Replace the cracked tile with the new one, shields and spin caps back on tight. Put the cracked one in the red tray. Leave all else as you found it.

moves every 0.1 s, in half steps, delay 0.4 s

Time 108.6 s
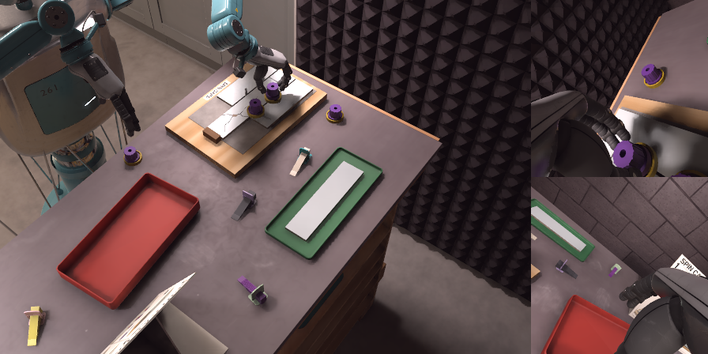C552 R412719466500600500569500427096t515488623i521606624m504606625e335692446 L493764531500600500404500473032t514477624i524430625m506430625e461703596

L502502501499596502500
L502500499499592502500
L502500499499590502500
L502502501498588501500
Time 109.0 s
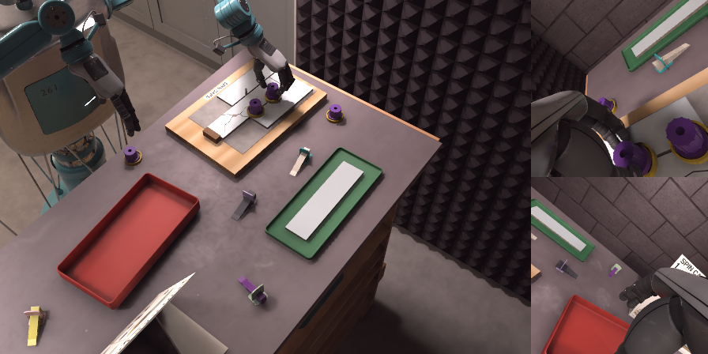C552 R412719466500600500569500427096t515488623i521606624m504606625e335692446 L492764531500600501413500550032t515477624i524430625m507430625e459712615

Re500500500 L500500500500592500500e517512466
L500500500500600500500
L499502498501606502500
L499500498500608500500
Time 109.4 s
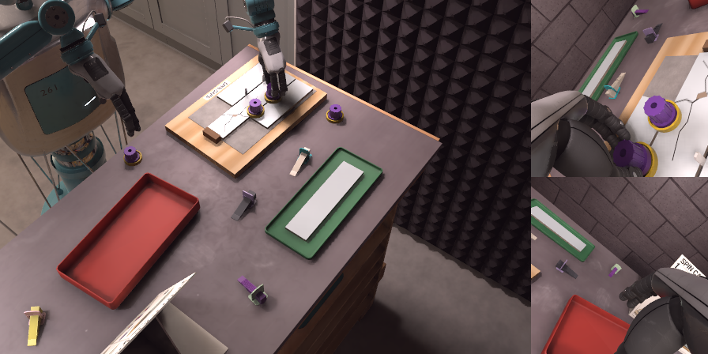C552 R412719466500600500569500427096t515488623i521606624m504606625e335692446 L493764531500600501465499594032t515477624i524430625m507430625e457717620

L499500498500608500500
L500500500500608500500
L500500500501598502500e502494376
L498500501502568501500
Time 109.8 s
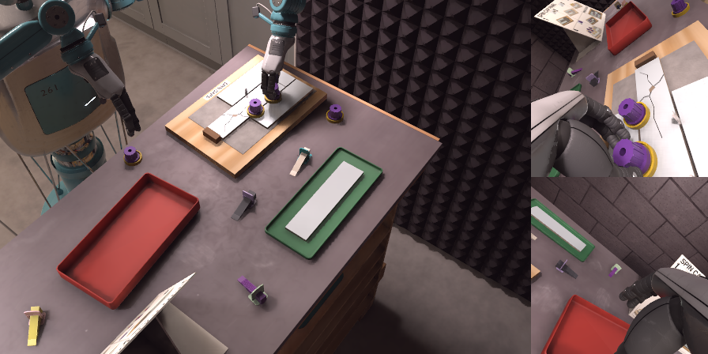C552 R412719466500600500569500427096t515488623i521606624m504606625e335692446 L493764531500600500544500590032t515477624i524430625m507430625e463719603

L500498500504544499500
L501500502503534497500
L500500500501532498500
L500502500502532499500e489490457
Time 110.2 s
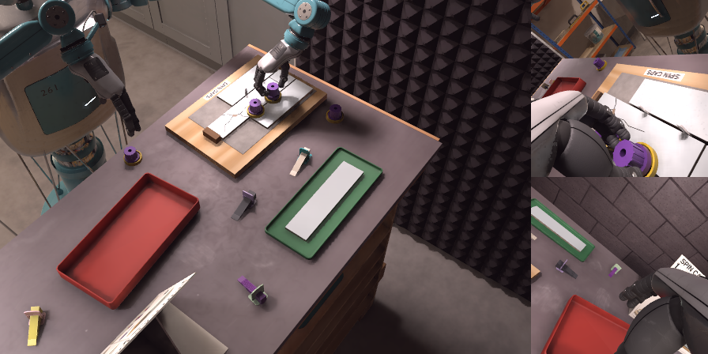C552 R412719466500600500569500427096t515488623i521606624m504606625e335692447 L493764531499600499590501543032t515477624i524430625m507430625e465719584

L500502500502532499500e487478452
L500498500502522499500
L500498500500510500500
hold
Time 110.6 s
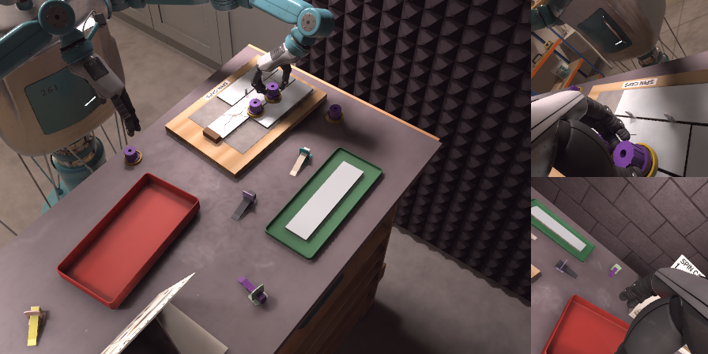C552 R412719466500600500569500427096t515488623i521606624m504606625e335692446 L493764531500600499599500515032t515477624i524430625m507430625e463719573

hold
hold
Lt500496500i500504500m500504500
hold
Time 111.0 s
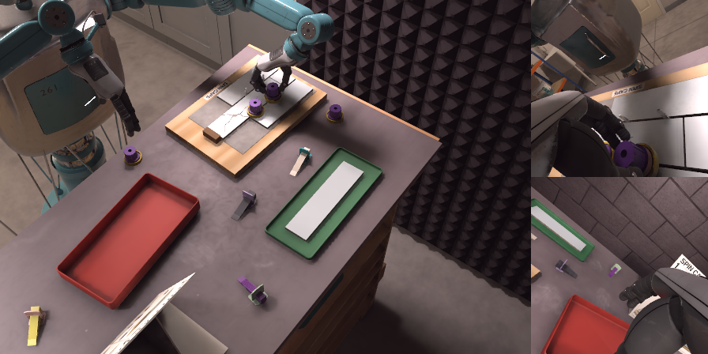C552 R412719466500600500569500427096t515488623i521606624m504606625e335692446 L493764531500600500600500498032t515477624i524430625m507430625e461716567

Lt500496500i500504500m500504500
Lt500501500i500504500m500504500
Lt500499500i500499500m499500500
Lt502483495i499506498m499507497
Lt503468488i498513495m499513494
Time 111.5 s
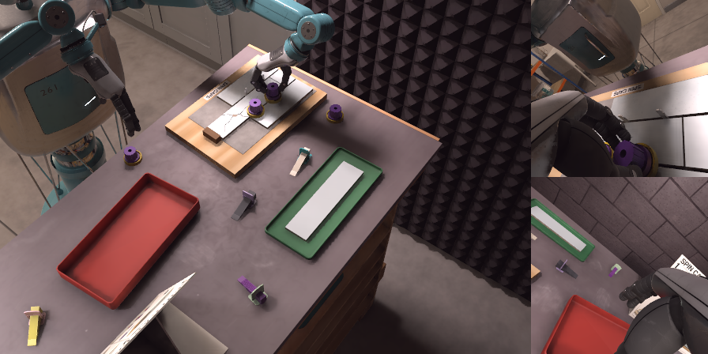C552 R412719466500600500569500427096t515488623i521606624m504606625e335692446 L493764531500600500600500498026t515474624i524433625m507433625e461716567

L500500500500498500500t504462483i498517494m499517492
L498500501500480500500t504465485
L498498501500452500500i498517494m500516493
L500498500499424498500t504467486i498515495m501515494
L500500500500404500500t504470488i498513496m500514495
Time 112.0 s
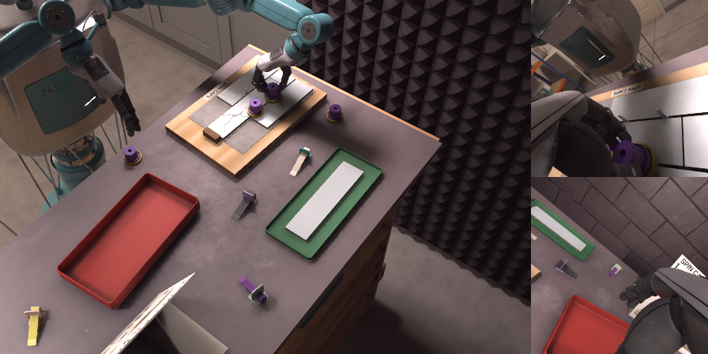C552 R412719466500600500569500427096t515488623i521606624m504606625e335692446 L493764531500600500600500498021t516471624i523435624m506435624e461716567

L500500500500396500500t503473490i497512497m500513495
L500498500500394500500t504476491i498510497m499512495
Re500500500 L500500500498392499500t504478493i498510497m500511496e480496621
L500500500498392499500t503480494i498509497m500510496
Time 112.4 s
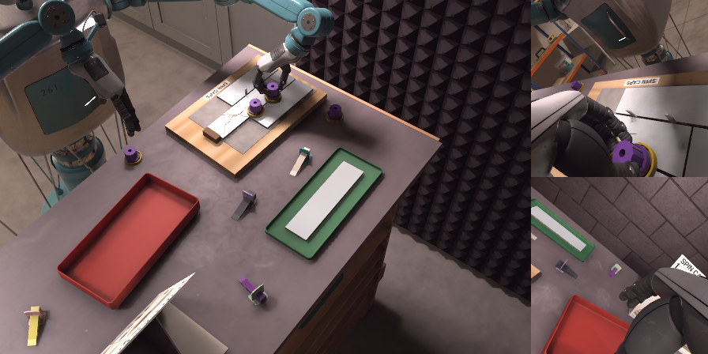C552 R412719466500600500569500427096t515488623i521606624m504606625e335692446 L493764531500600500595499530020t514471624i524436624m506436624e464715578

L500500500498398499500t503481494i498508497m500509496
L502500499498406501500t503482495m500508497
L502500499498410501500i499507498
L500500500499412498500t503480494i499509498m499509497
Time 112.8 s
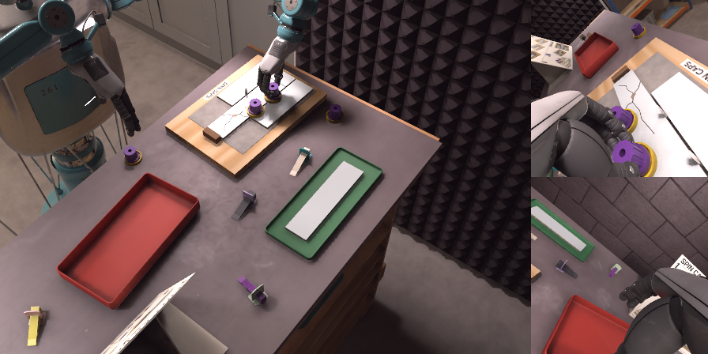C552 R412719466500600500569500427096t515488623i521606624m504606625e335692446 L493764531500600501547499588020t515471624i524436625m506435625e462714604

L500500500499414498500t503479493e495506516
L502500499498412501500i498509497m499510496e504510499
L502500501498406501500t503481494
L502500499499400498500
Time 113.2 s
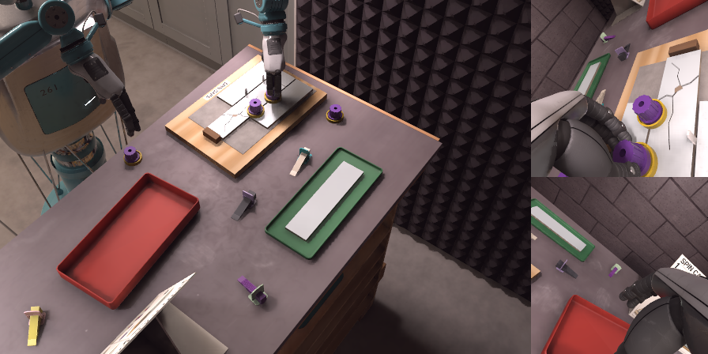C552 R412719466500600500569500427096t515488623i521606624m504606625e335692446 L493764531500600501478499598021t515471624i524436625m507435625e458715618

L502500499499396498500
L502498499500394500500t502479493i498510497
L502498501500394500500e516464409
L502500501500394500500
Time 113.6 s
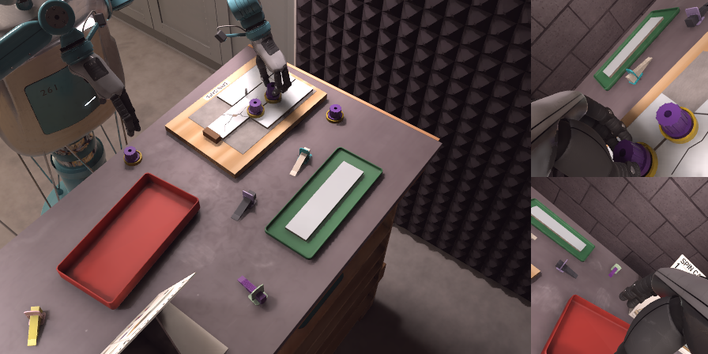C552 R412719466500600500569500427096t515488623i521606624m504606625e335692446 L492764531499600500423499564021t515471624i524435625m506435625e458715618

L502500501502394499500e505470398
L502498501502394499500
L501498502502394499500
Re500500500 L501500502500394500500e491494415
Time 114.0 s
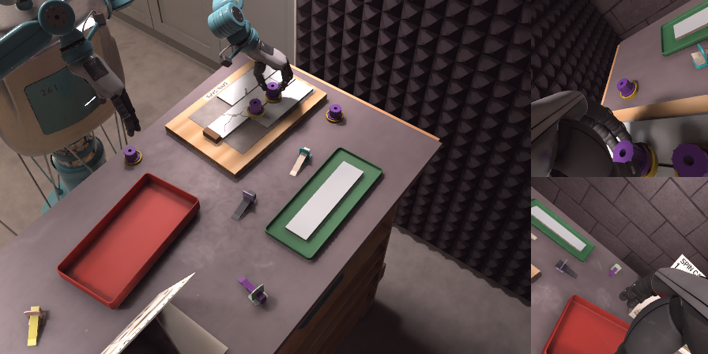C552 R412719466500600500569500427096t515488623i521606624m504606625e335692446 L493764531499600500400499493021t515471624i523436625m506436624e462709602

L501498502500394500500
L501498502502394499500e484500427
L500500500502396499500e482502428
L500498500499422498500e485498452
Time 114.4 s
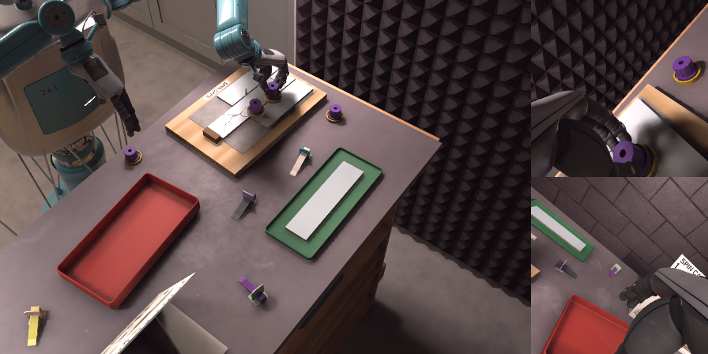C552 R412719466500600500569500427096t515488623i521606624m504606625e335692446 L493764531500600500434500425021t515471624i523436625m506436624e462706582

L500498500500464500500
hold
hold
Lt501480493i499509497
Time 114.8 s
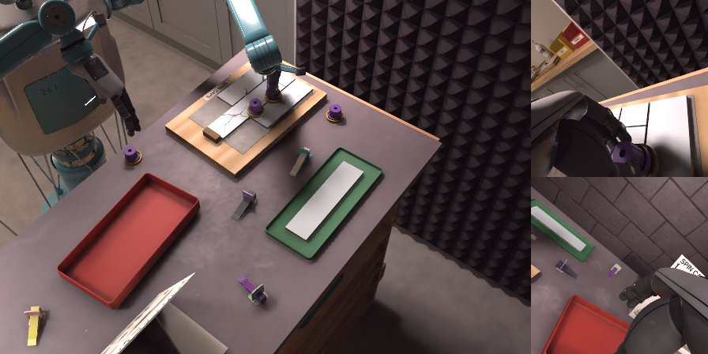C552 R412719466500600500569500427096t515488623i521606624m504606625e335692446 L493764531500600500507500400021t515471624i523436625m506436624e459706566

L500502500t501490498i499504499m500504499
Lt501500500i500499500m500500501
L500504500t500501500m500499500
L500506500500502500500t500501500i500498500m500499499
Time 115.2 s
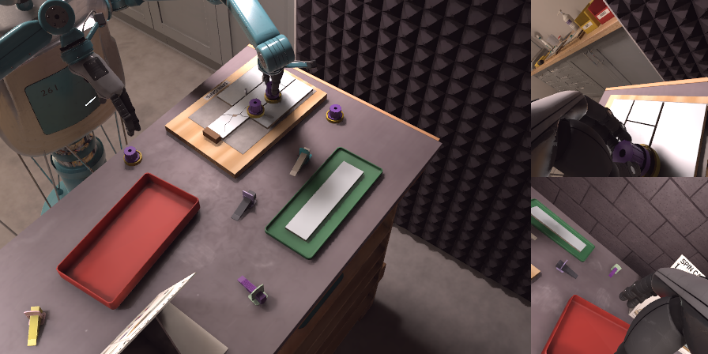C552 R412719466500600500569500427096t515488623i521606624m504606625e335692447 L493763531500600500523500403021t515471624i523436625m506436624e458706563

L500508500500508500500t500502500i500498500m500498499
L500512500502516499500t500503500i500497500m500497500
L500512500502520499500t500510499i500491500m500490500
L500512500502518501500t500513500i500486501m500486501
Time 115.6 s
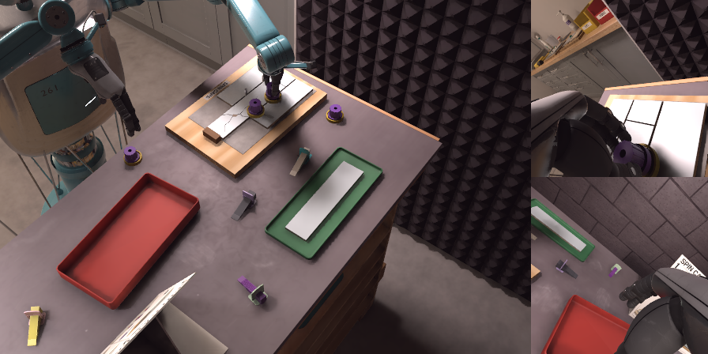C552 R412719466500600500569500427096t515488623i521606624m504606625e335692446 L493764531500600500523500403024t515473624i523434625m505434625e458706563

L500512500500512500500i500489500m501489500
L500514500500506500500i500494500m501494500
L500516500
L500518500
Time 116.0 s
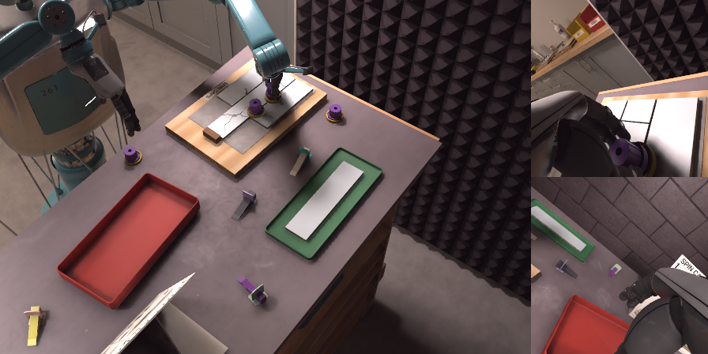C552 R412719466500600500569500427096t515488623i521606624m504606625e335692446 L493766531500600501511501401037t515480624i523428625m506427625e458706564

L500514500
L500510500
hold
hold
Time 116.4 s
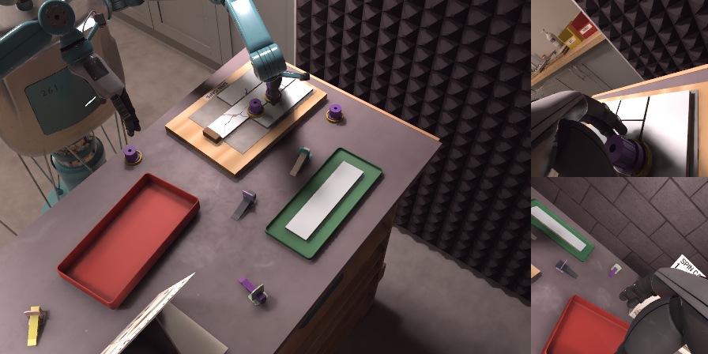C552 R412719466500600500569500427096t515488623i521606624m504606625e335692446 L493769531500600502507502400054t515487624i523419625m506419625e459707564

hold
Lt500494500i500505500m500505500
hold
L501504502t500494500i500505500
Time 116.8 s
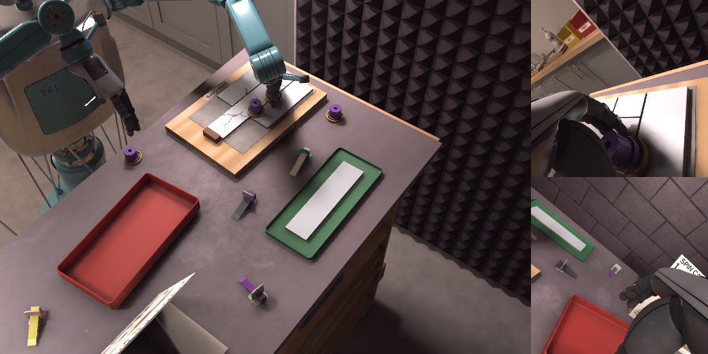C552 R412719466500600500569500427096t515488623i521606624m504606625e335692446 L493770531500600501507501400054t515487624i523419625m506419625e459708564

Li500505500m500504500
Lt500495500i500505500m500504500
Lt500499500i500504500m500504500
Li500499500m500504500
Lm500504500
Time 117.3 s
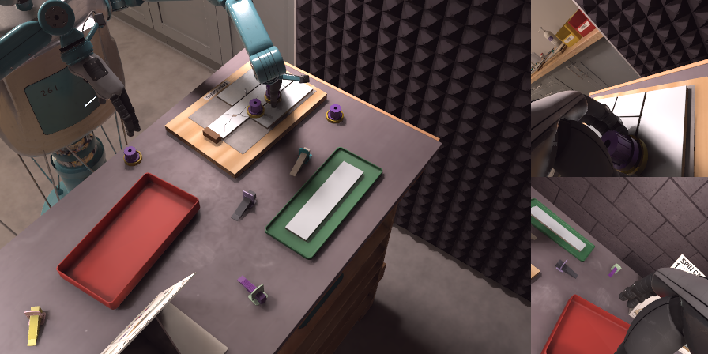C552 R412719466500600500569500427096t515488623i521606624m504606625e335692446 L493770530500600501507501400047t515486624i523424625m506423625e459708564

Lt500495500i500502500m500501500
Lt501490499i500505499m500502499
Lt501485498i500507499m500504498
hold
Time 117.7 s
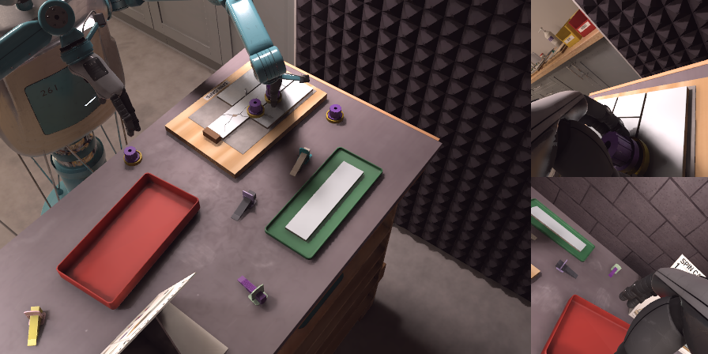C552 R412719466500600500569500427096t515488623i521606624m504606625e335692446 L493770531500600501507501400044t515486624i524427625m506427625e459708565

L500494500t501486498i499507499m500506499
L500474500i499508499
L503454497502508499500
L506450494500524500500e490470503
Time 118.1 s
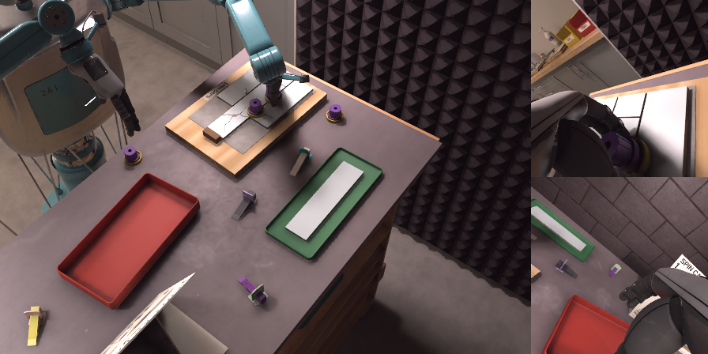C552 R412719466500600500569500427096t515488623i521606624m504606625e335692446 L493770531500600501507501400040t515483624i524428625m506428625e459708565

L516458485500550500500e489464505
L529474472500576500500e491468505
L539488463500594500500
L542496458500600500500
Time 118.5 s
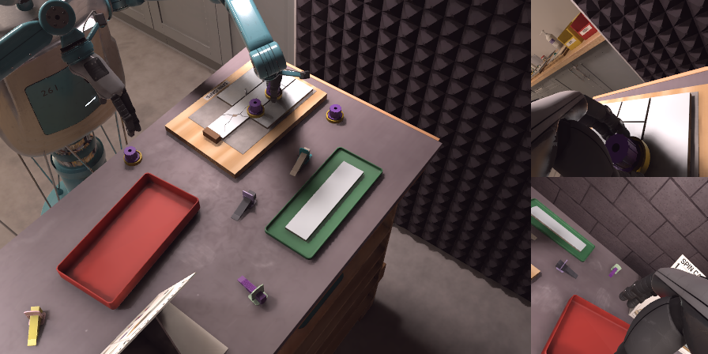C552 R412719466500600500569500427096t515488623i521606624m504606625e335692446 L493765531500600502505502400039t515483624i524428626m507428625e459705565

L542500458500602500500
L542502460500602500500e519520557
L544500459498602501500e523532562
L544500459498602501500e516524560
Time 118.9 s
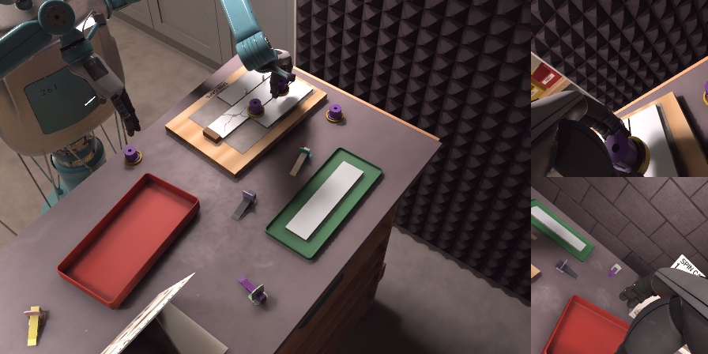C552 R412719466500600500569500427096t515488623i521606624m504606625e335692446 L499759525500600502456502410039t515483624i524428626m507429625e457699566

L544502459498604499500e512520553
L542502460496604501500e511524543
L541508462498598501500e512530526
L534516469498590499500e510534512
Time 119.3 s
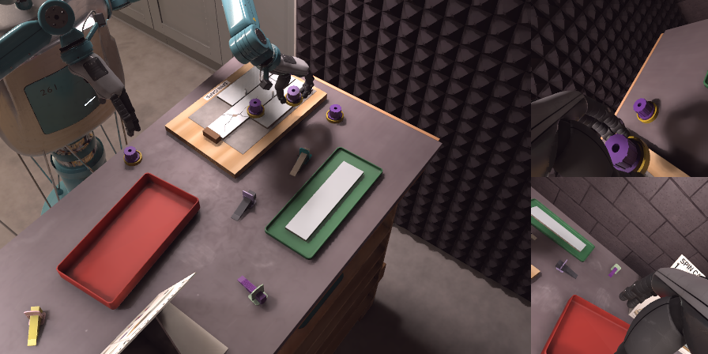C552 R412719466500600500569500427096t515488623i521606624m504606625e335692446 L508759516501600502406501465039t515483624i524428626m507429625e460702576

L528526475496584501500
L519534486496582501500
L507544496498582501500
L502546501498578501500
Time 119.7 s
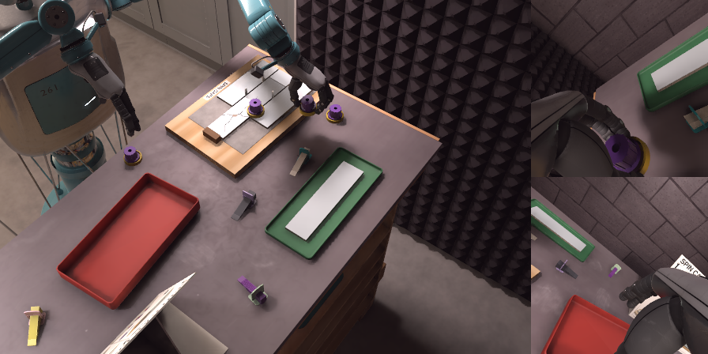C552 R412719466500600500569500427096t515488623i521606624m504606625e335692446 L517760507501600501411501546039t515483624i524428626m507429625e463709584

L502544499498572501500
L500544500498554501500
L498546501499526498500
L501534502499508498500
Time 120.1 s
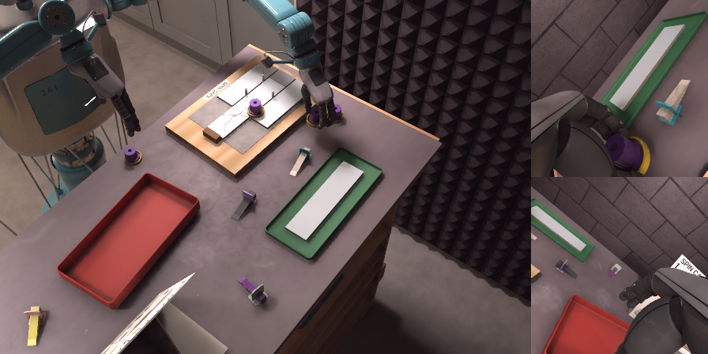C552 R412719466500600500569500427096t515488623i521606624m504606625e335692446 L520767504501600500447501585039t515483624i524428626m507429625e464717582

L501516502
hold
hold
hold
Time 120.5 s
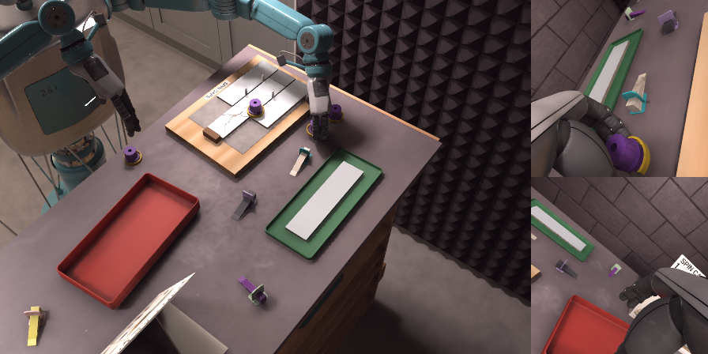C552 R412719466500600500569500427096t515488623i521606624m504606625e335692446 L520776504500600498483502598039t515483624i524428626m507429625e464726574

L500504500t501493499i499504499m500503499
L500502500t499500500i500501500m500501500
L500500500t500501500i500499500m500499500
L500492500t500502500i500498500m500498500
L501468502t500502500i500497500m500497500
L498440501t500502500i500497500m500497500
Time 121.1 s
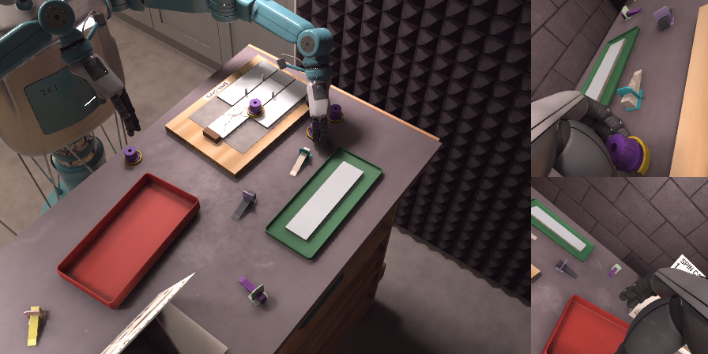C552 R412719466500600500569500427096t515488623i521606624m504606625e335692446 L520778504500600498483502599039t515483624i524428626m507429625e464727574

L489418503t500502500i500495500m500495500
L476414509t501500500
L451442519
L430476525
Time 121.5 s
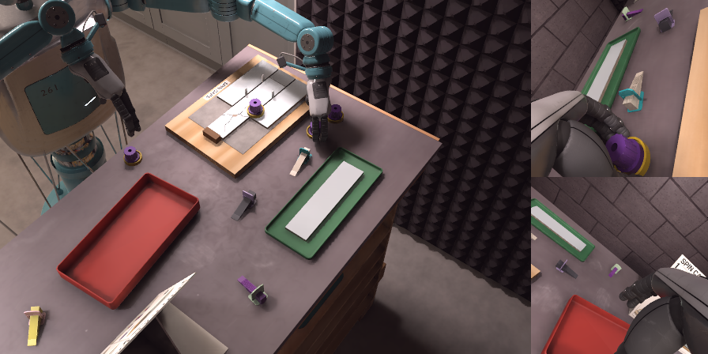C552 R412719466500600500569500427096t515488623i521606624m504606625e335692446 L520775504500600498483502599044t514485624i524426626m507426625e464726574

L419494529t500499500
L413498531501506502500e491492582
L417500529501520502500
L439500521501550502500
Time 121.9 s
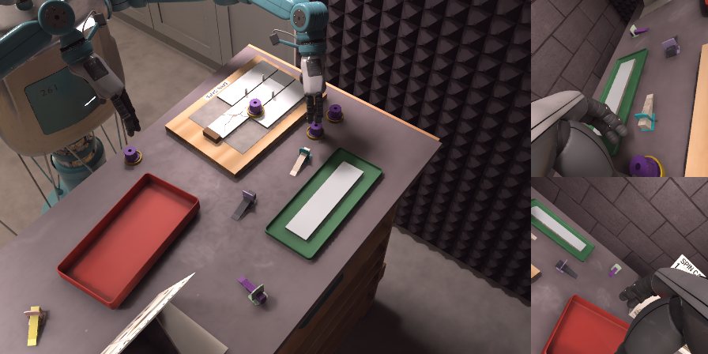C552 R412719466500600500569500427096t515488623i521606624m504606625e335692446 L514759506501600498483502599050t515486624i524421626m507422625e465719583

L466502512501580502500
L479502506501596502500
L480502504501602502500
L478500504502606501500e502496397
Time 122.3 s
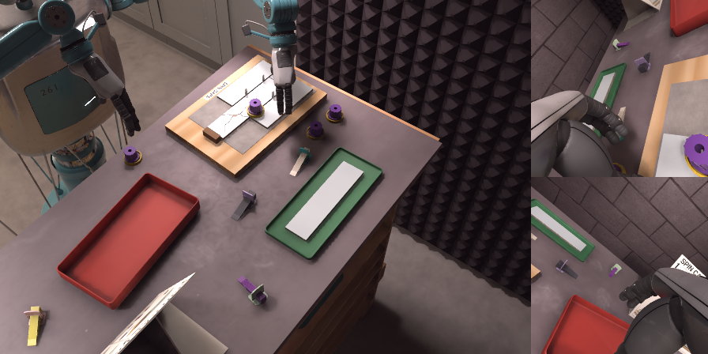C552 R412719466500600500569500427096t515488623i521606624m504606625e335692446 L497758513501600498489502599049t515485624i524421626m507421625e464718601

L476502505502606501500e493490389
L476500505500606500500
L476500505501600502500
L482502503501576502500e479488417
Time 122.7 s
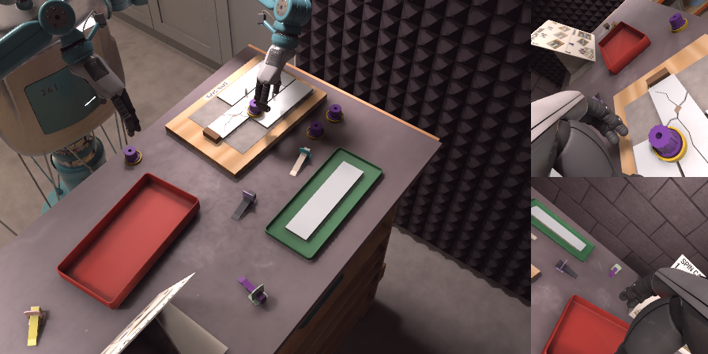C552 R412719466500600500569500427096t515488623i521606624m504606625e335692446 L491758515500600499551501586049t515485624i524421626m507421625e465720591

L487502500502554501500e479474444
L490500503502542499500e480462456
L490498503500540500500e478460461
L490498503500540500500e471462461
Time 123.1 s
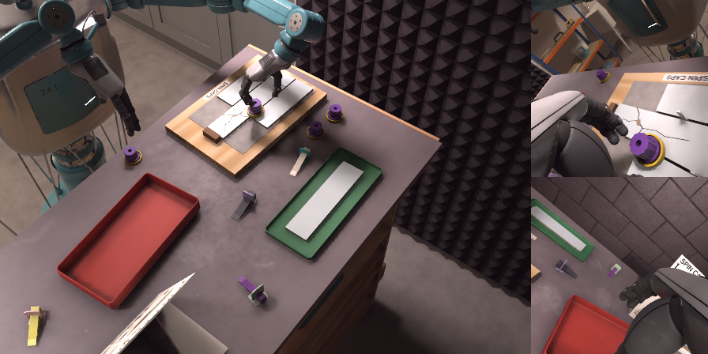C552 R412719466500600500569500427096t515488623i521606624m504606625e335691447 L486758517500600499596500527049t515485624i524421626m507421625e462719569

L491502505500540500500e472466464
L491500505499542498500e482468476
L489500505499542498500e489478491
L493500504500528500500e494490494
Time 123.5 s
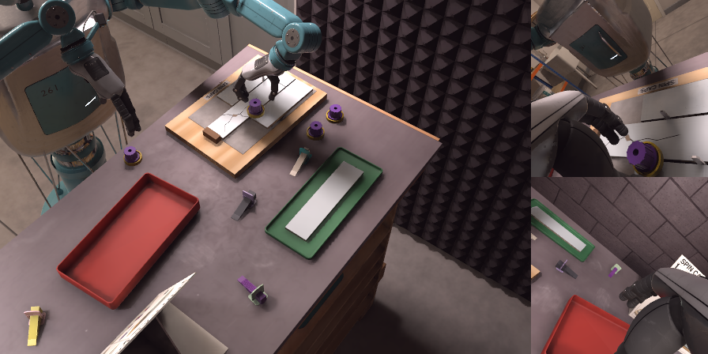C552 R412719466500600500569500427096t515488623i521606624m504606625e335692446 L483758517499600500599501488049t515485624i524421626m507421625e457710556

L499500502502510499500
hold
hold
hold
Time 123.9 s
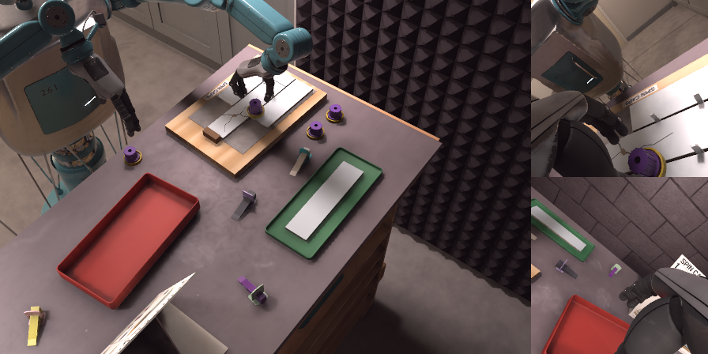C552 R412719466500600500569500427096t515488623i521606624m504606625e335692446 L481758518500600499592500462049t515485624i524421626m507421625e454706554

hold
L503512497t500494500i500506500m500506500
L505522496t500489500i500512500m500511500
L503526497t500488500i500513500m500512500
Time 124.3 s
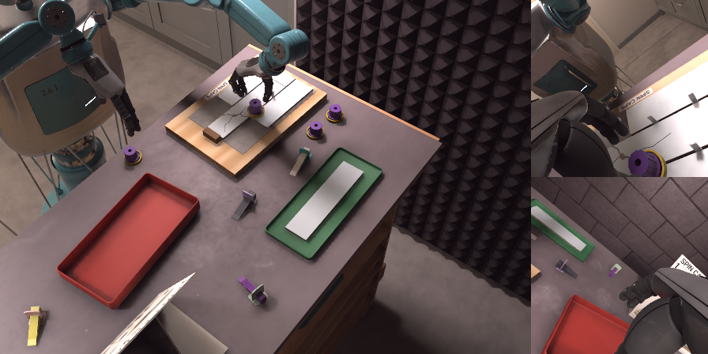C552 R412719466500600500569500427096t515488623i521606624m504606625e335692446 L481758519500600500590500457049t515485624i524421626m507421625e453705553

L501524498t500489500i500506500
L502520499t500497500i500506500m500506500
L500516500t500497500i500502500
L502514499t501495499i499505499m500503499e505512503
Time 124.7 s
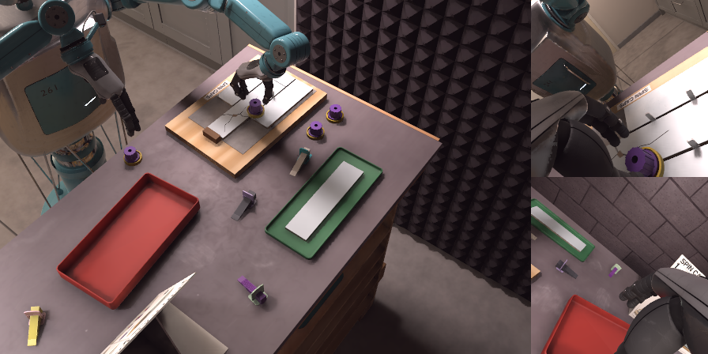C552 R412719466500600500569500427096t515488623i521606624m504606625e335692446 L482761518500600500591500458039t515481624i524427626m507427626e454707552

Lt502482494i498509497m499508496e506514506
L502506501500498500500t503473490i498514495m499513494
L502506499500496500500t502477492i498513496m499511495
L502504499500492500500t503479492i498512496
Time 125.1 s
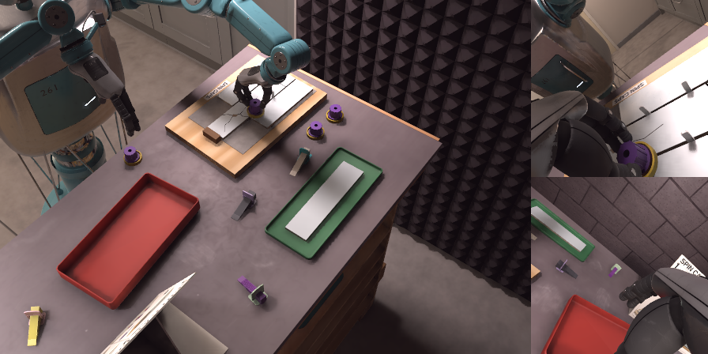C552 R412719466500600500569500427096t515488623i521606624m504606625e335692446 L482765518500600500590500457023t515473625i524434626m507435626e454709552

L500504500500488500500t503479493m500510496
L500504500500472500500t503480493i498511496e514506527
L502504499500450500500i498510497m500509497
L502506499500424500500t503481494e532510576
